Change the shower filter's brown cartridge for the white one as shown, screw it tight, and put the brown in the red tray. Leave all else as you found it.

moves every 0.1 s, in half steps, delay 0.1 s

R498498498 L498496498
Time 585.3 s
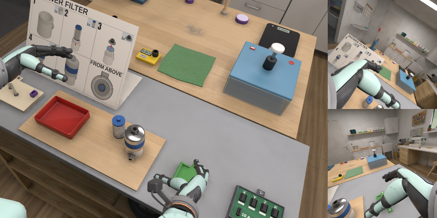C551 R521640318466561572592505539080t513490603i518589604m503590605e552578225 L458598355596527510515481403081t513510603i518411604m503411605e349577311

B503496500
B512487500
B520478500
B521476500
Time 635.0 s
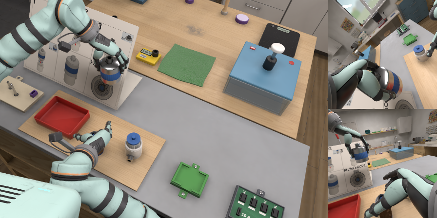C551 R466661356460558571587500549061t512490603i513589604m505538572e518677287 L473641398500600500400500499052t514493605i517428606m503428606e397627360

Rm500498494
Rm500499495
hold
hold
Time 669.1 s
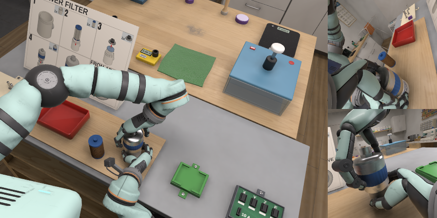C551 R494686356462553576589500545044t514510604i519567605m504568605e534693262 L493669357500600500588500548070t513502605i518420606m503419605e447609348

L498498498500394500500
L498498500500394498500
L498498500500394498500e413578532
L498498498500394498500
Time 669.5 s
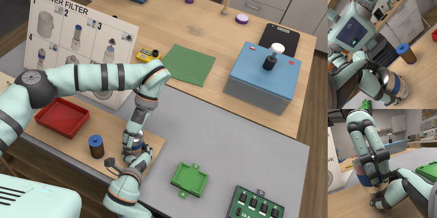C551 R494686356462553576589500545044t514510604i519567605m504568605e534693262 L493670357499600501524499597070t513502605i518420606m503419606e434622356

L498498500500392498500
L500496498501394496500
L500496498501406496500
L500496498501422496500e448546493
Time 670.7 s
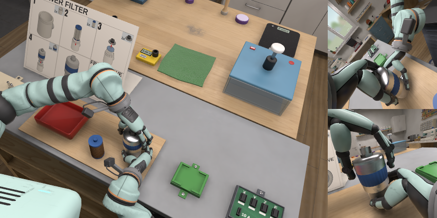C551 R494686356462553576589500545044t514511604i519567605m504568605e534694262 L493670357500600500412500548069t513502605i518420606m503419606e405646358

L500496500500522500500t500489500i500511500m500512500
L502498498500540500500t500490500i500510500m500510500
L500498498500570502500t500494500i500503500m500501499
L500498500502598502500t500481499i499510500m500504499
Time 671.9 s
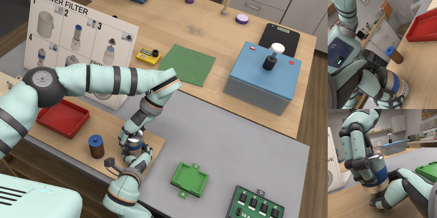C551 R494686356462553576590500545044t514510604i519567605m504568605e534694262 L493670357501600499578500563052t514493605i519428606m503428605e444614351

L498498498502614500500
L498496498502614500500
L498496500502614500500e486466497
L498498500502612500500
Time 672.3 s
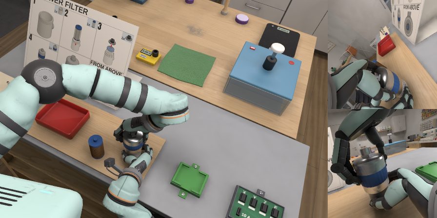C551 R494686356462553576589500545044t514510604i519567605m504568605e534694262 L493670357500600499598500480052t514493605i518428606m503428605e449602345

L498498500500612498500
L498498500500612500500
L498498500500612500500
R500500498 L498500500498612500500
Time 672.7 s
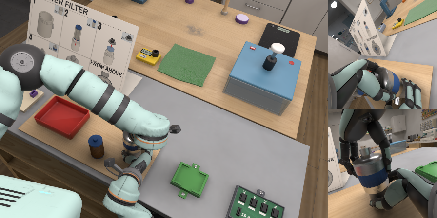C551 R494686356462553576589500545044t514510604i519567605m504568605e534693262 L494670357499600500538500408052t513494605i518429606m503429606e437594348

R500498498 L498502500498612498500
L498502500498608498500e407512531
R500496500 L496504499498594500500
L498504500498578500500
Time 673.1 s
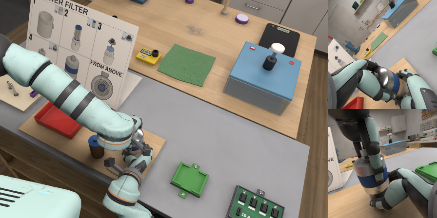C551 R494686356462553576589500545044t513511604i518567605m504568605e534693262 L493670357499600500467500406052t514493605i519429606m503429605e423593352

R500496498 L498504498498564498500
L498504498498556498500
L498504500498548500500t497467493i499521497m501511498
L498504500498538500500
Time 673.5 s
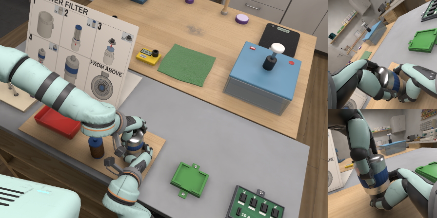C551 R494686356463553576590500544044t513510604i518567605m503568605e533693262 L493670357499600501427500432052t518493605i517428606m503429605e410596355

L498504498498530500500
L500504498498524500500t494467492
L500504498498514500500
L498504498498506500500t491467492
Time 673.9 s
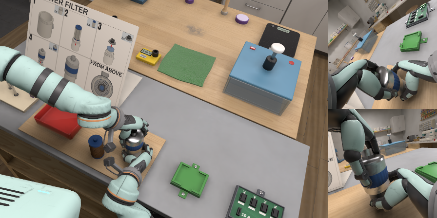C551 R494686356463553576590500544044t513510604i518567605m503568605e533694262 L493670357499600501415500448051t519493605i516428605m502429605e406597355

hold
Lt490468492i502522497m502511498
Rt499526495i500483497m501492499 Lt497476496i501517498m502508498
Rt499509499i500494500m500497500 L500502498498494500500t497492500i500506500m501503500
Rt500499500i500501500m500501500 L500500498500486500500t500501500i499500500m500499500
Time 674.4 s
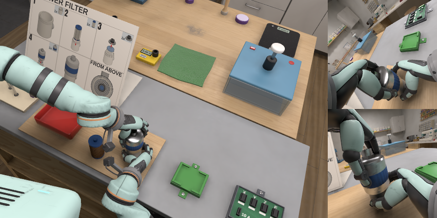C551 R494686356463553576590500543045t513510605i518567605m503568605e533694262 L493671357500600500415500448052t520493605i516427605m502429605e406597356

Rt500499500 L500498498500486500500t499501500i500499500
Rt500499500i500502500m500502500 L500496498498488500500t499501500i500498500m500498500
R501496496t500499500i500502500m500502500 L501496496498490500500t500501500i500497500m500497500
R502496492t500495499i500506500m500506500 L499492496500494500500t499505500i500494500m500494500
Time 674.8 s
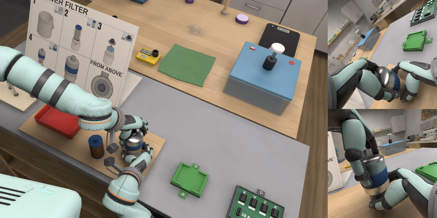C551 R494685356462553576590500544049t513507605i518569605m503570605e533693262 L493670357499600500420500440056t519496605i516426605m502427605e407597355

R509490479t500491499i500510500m500510500 L498474498t496511500i501489500m500490500
R516482465t500487500i500514500m500514500 L500452498t495513499m501486500
R525470450t500488500i500511500m500515500 L498430498498498498500i502492499m501490500
R529458441t500492499i500507499e517508469 L488416497493496492500t497504499
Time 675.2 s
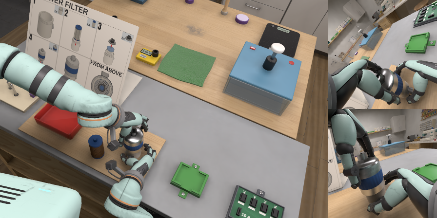C551 R496684352462553576589500545069t513498604i518580606m503580605e535695259 L493665357500600500421500438078t516506605i516414605m502417605e406594354

R527438442i500504499m500504500e505506485 L456438496474486470500i501499500
R523420452e485504503 L421472497452474447500
R514414462e469502520 L400496499443466434500
R514416466e459500530 L396514498443466432500
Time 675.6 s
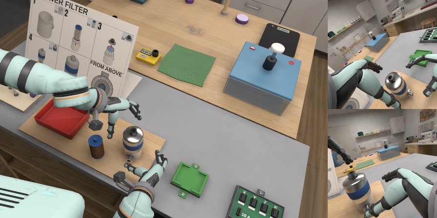C551 R503668339462553576589500545080t513491603i518588605m503589606e533696256 L482652356530593478432504427081t513510604i518412605m503412605e375600348

R512432472e459498530 L411536495448470439500
R511452478 L434550494458476450500
R509474488 L465554492475488472500
L490548492490496492500
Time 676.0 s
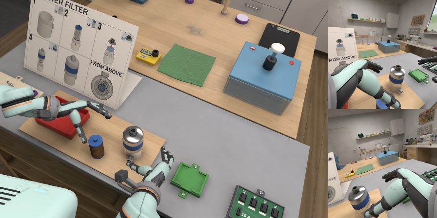C551 R505656334462553575589500545080t513491603i518588604m503589606e526696260 L467658356567563462449502414081t513510604i518412605m503412605e357609338

L501528496
hold
hold
R501496496
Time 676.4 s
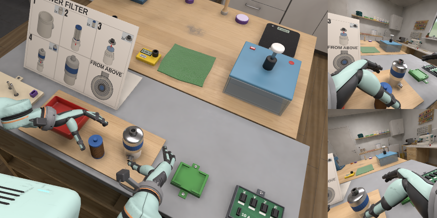C551 R505656334462553575589500545080t513491603i518588604m503589606e525696261 L465665355570558460451500413081t513510604i518412605m503412605e355615338

hold
hold
L503498497
hold
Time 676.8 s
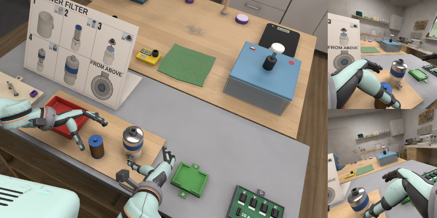C551 R505655334462553576589500545080t513491603i518588604m503589606e525696261 L465665355570559460451500413081t513510604i518412605m503412605e355615338

hold
L501510496t500498501i500504501m500502500
L500526498t500492501i500509501m500508500
L500532498t500488501i500512500m500512500
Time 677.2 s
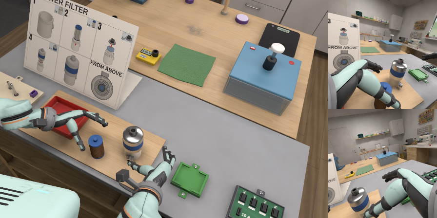C551 R505655334462553576589500545080t513491603i518588604m503589606e525696261 L465666355570559460451500413081t513510604i518413605m503412605e356616338

L500530498i500511500m500512500e499536504
L500522498t500491500i500510500m500512500e498534502
L498512498i500511500m500512500e498520500
R501498496 L501504496t499497498i500511500m500512500e502508502
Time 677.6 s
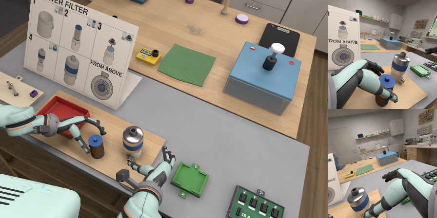C551 R505655334462553576589500545080t513491603i518588604m503589606e525696261 L465673355570559460450500413057t513496606i518428606m503426605e355623339

Lt499493500i500511500m500512500e500506502
Lt500489500i500506500m500505500
Lt500489500i500504500m500504500
Lt500500499i500503499
